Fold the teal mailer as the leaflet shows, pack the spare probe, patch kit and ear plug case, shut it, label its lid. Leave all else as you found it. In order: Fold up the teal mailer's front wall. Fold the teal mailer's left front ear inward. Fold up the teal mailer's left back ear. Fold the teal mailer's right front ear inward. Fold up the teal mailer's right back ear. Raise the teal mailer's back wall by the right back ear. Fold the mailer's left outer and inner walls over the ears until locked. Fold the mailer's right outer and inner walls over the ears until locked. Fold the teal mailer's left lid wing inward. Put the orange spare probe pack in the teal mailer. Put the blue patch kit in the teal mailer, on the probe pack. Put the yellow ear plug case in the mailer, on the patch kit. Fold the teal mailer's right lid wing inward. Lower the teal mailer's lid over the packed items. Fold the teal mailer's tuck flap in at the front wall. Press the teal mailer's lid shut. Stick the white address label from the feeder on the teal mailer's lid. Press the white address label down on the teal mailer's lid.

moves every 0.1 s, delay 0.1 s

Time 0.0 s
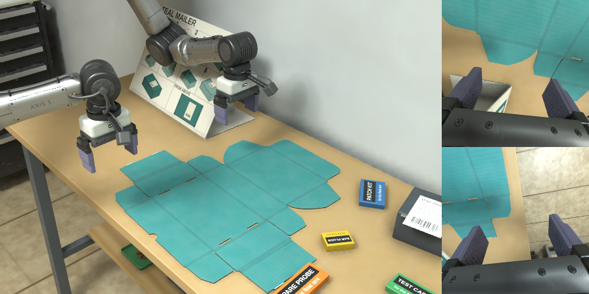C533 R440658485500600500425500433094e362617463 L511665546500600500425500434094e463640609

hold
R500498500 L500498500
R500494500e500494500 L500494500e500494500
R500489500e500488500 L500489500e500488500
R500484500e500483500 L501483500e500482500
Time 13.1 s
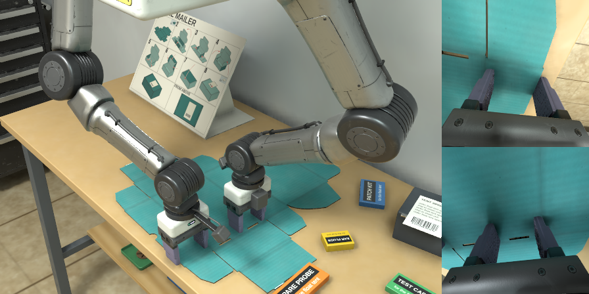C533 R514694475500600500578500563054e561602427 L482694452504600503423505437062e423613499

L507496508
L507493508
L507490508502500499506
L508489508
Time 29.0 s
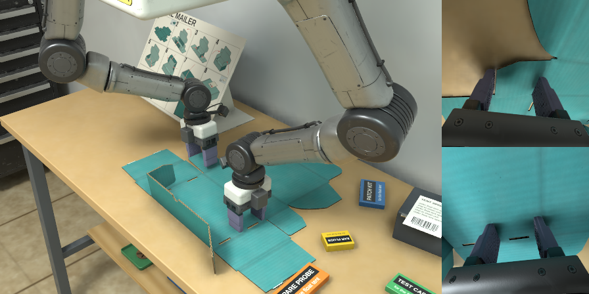C533 R514694476500600500578500562054e560602427 L489693537511599487561483423059e412613525

L504484494489500491500
L506479492487500490500
L508477489487500489500
L512479485489500490500
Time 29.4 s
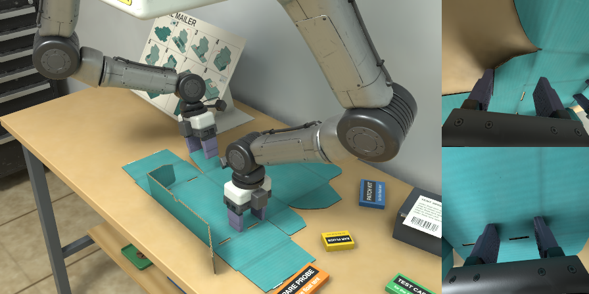C533 R514694476500600500578500562054e561602427 L490687536521594472559465427062e407611528

L513482483492500493500
L513486483495500496500
L512491484498500499489
L512496484
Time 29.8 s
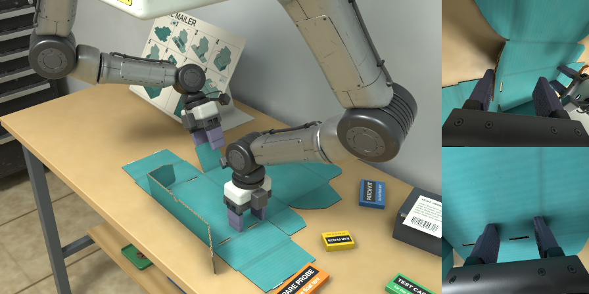C533 R514694476500600500578500562054e561602427 L495679529531587461554450432060e406611527

L513501484500500500476
L512508485
L511513486500500500476
L509517488
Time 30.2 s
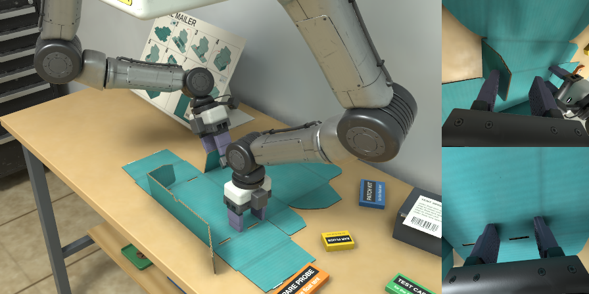C533 R514694476500600500578500562054e561602427 L501679522531587461554450432043e411613523

L508519489
L506521492
L504519495
L501512498
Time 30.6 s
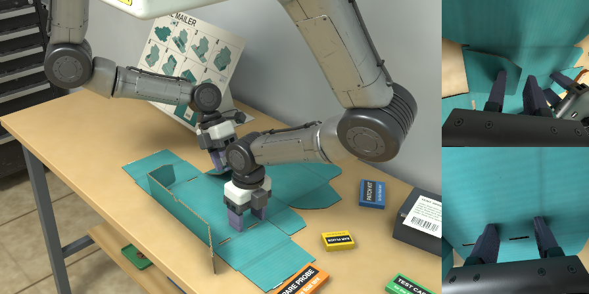C533 R514694476500600500578500562054e561602427 L505687517531587461554450432028e417614520

L499503499501500501504
L498494501505500504500
L496485503509500508512
L494479506512500510500
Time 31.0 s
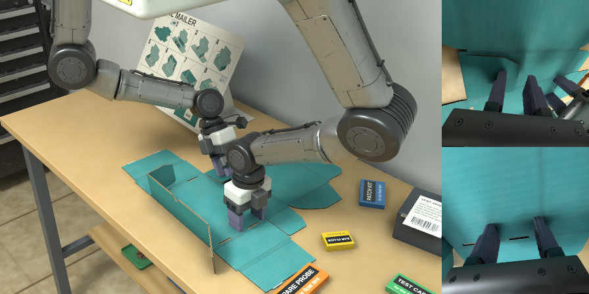C533 R514694476500600500578500562054e560602427 L505690516530588463555452431028e418615519

L492479509514500512512
L490481512515500512500
L489484513514500512513
L489484506513500511500
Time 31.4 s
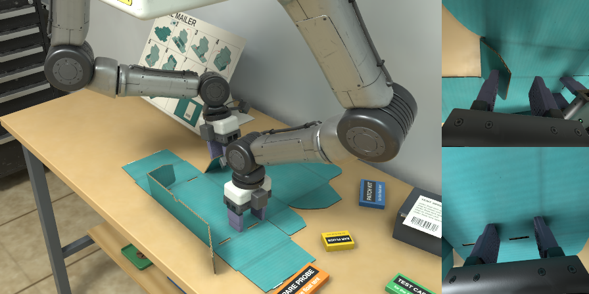C533 R514694476500600500578500562054e560602427 L502680520513598483561478424048e417614517

L492483495511500509519
L491488479507500506500
L489494468503500503521
L486499461
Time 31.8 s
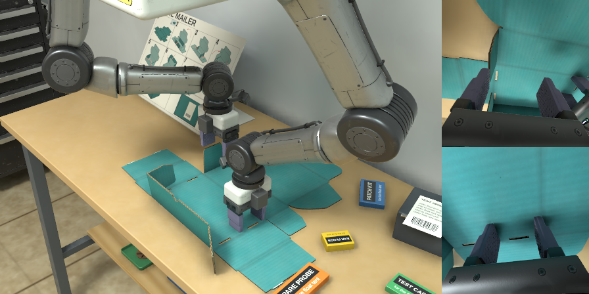C533 R514694476500600500578500562054e560602427 L498674517501600499562499422075e417614513

L486503461
L487515470
L487528481
L488533488
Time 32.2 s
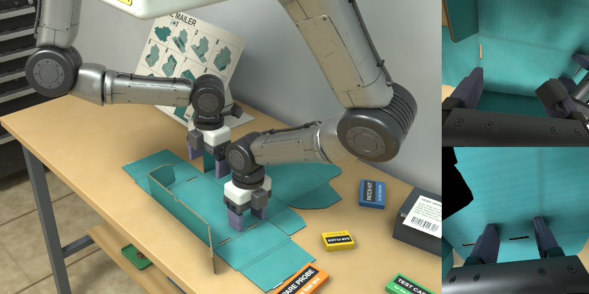C533 R514694476500600500578500562054e561602427 L493676502500600500562500422090e413612504

L491532491
L494528496
L497525499
L499521501
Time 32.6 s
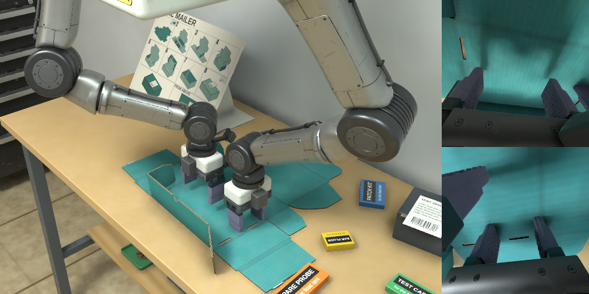C533 R514694476500600500578500562054e561602427 L489690497500600500562500422090e414612502

L499516500
L499510501
L499510501500500500500
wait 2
R499489498500499500503
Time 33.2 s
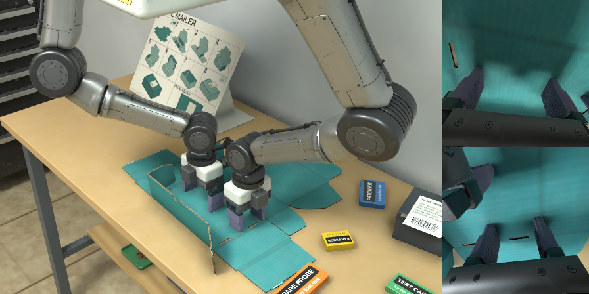C533 R514694476500600500578500562054e561602427 L489694497500600500562500422090e416612502

R499467497500499500505
R499450498501500500500e521485491
R497448495500501500507
R486462480
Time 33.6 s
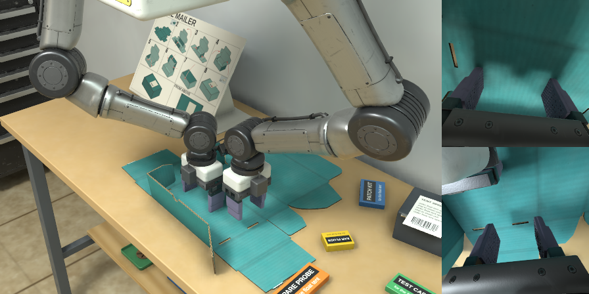C533 R514682475500600500578500563054e566599424 L489694497500600500562500422090e416613502

R473479465
R465490455
R464496453500500500503e484506474
R464500452e482506475
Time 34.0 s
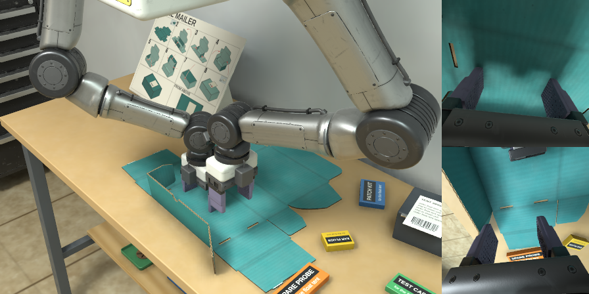C533 R503671462500600500578500562061e564598415 L489694497500600500562500422090e416613502

R464500453e480507475
R463500453e478507474
R466503457e478506477
R479519473e483506490
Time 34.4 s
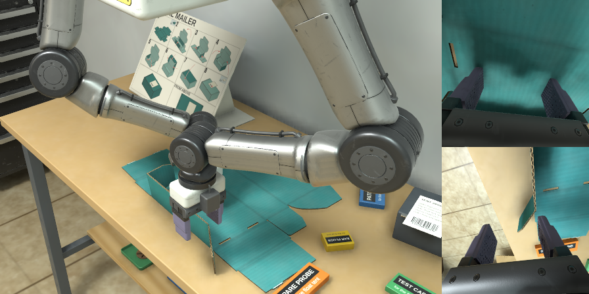C533 R487671442500600500578500562064e555601404 L489694497500600500562500422090e416612502

R493537491
R501545500
R504542500
R517525500
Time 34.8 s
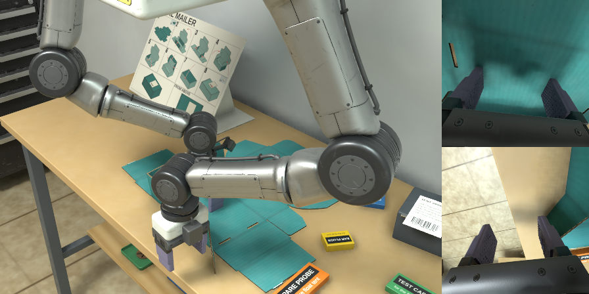C533 R481684435500600500578500562064e548605403 L489694497500600500562500422090e416612502

R531508500e520490500
R535501504e524488502
R529500511e519491504
R522500515e514495506
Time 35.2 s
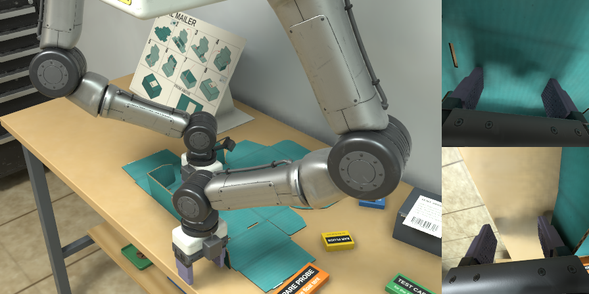C533 R491691436500600500578500562064e553602404 L489694497500600500562500422090e416612502

R518500517e511497509
R513500521500500500503e507499513
R508500526500500500503e503501517
R501500530500500500503e499505520
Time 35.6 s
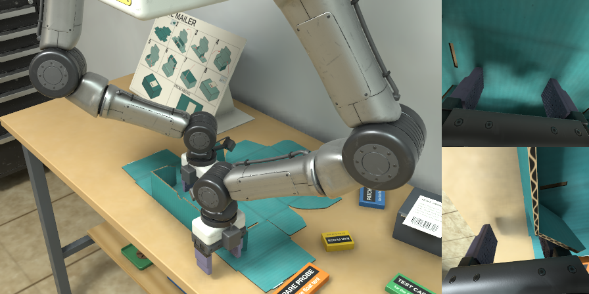C533 R499691443500600500578500562064e558601407 L489694497500600500562500422090e416612502

R495500529500500500493e495508521
R490500526
R488500522500500500478
R486500518
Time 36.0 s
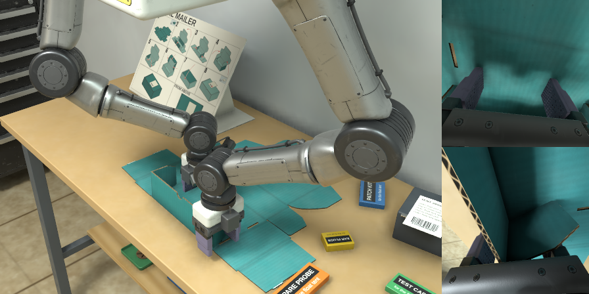C533 R498691454500600500578500562061e557603416 L489694497500600500562500422090e416612502

R486500515500500500479
R485500514
R484500513500500500479
R488500506
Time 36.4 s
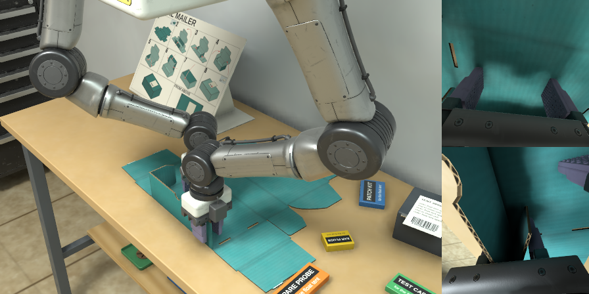C533 R491691463500600500579501562029e552607422 L489694497500600500562500422090e416612502

R492500499
R497500497
R499500498500500500514
R502499501
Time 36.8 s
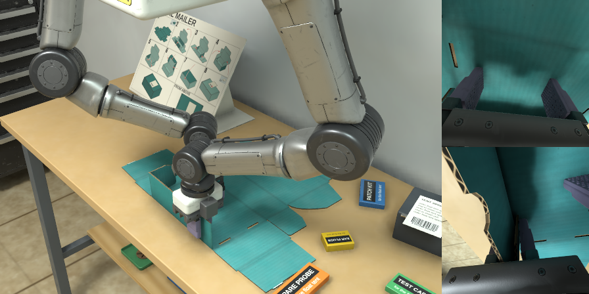C533 R488691464500600500579500562015e549608423 L489694497500600500562500422090e416612502

R505496503500499500529
R507490505e510495504
R508485504500500500540e512494503
R509479500500500500532
